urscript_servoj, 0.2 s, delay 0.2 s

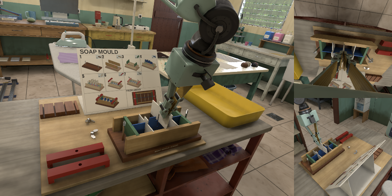R joints 27 56 62 19 72 55, 923 -335 157, 0 34 -94, -100 -1 0, 3. Torso joints 155. Camera 562 -785 484, 46 77 -45, 88 -46 13
servoj([0.4668, 0.9808, 1.0814, 0.3258, 1.2595, 0.9668])
rq_move(251)
set_torso([0.155])

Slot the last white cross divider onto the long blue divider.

servoj([0.4668, 0.9875, 1.0879, 0.3272, 1.2460, 0.9626])
rq_move(255)
